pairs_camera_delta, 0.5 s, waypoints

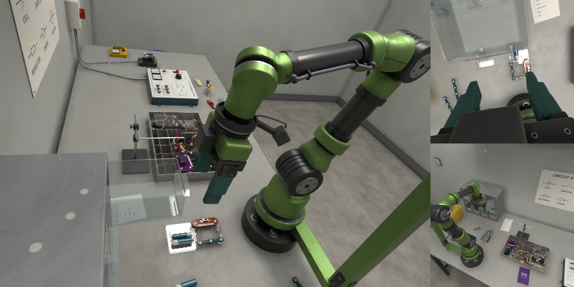R -15 69 499, -33 77 55, -26 -63 73, 67. Camera 622, 19 -77 -61

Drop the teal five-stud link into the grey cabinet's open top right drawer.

position x=+26 y=-42 z=+94 rotation rx=-0.1 ry=+4.7 rz=+0.3 grip=-34
